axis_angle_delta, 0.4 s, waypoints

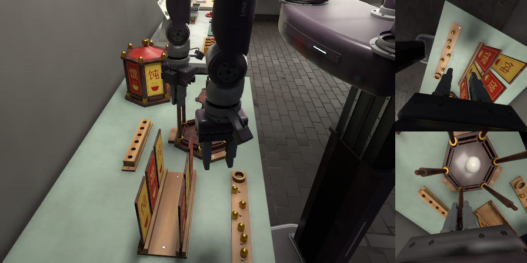R 413 -208 183, 1 0 -100, -69 72 -1, 13. L 375 140 230, 1 0 -100, 100 -4 1, 40. Base. Camera 510 582 646, -16 -79 -59, -98 19 1

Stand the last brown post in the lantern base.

right position: -0.1 0.0 -1.2; gripper: 0.0
left position: 0.0 0.0 0.0
base: 0.0 0.0 0.0
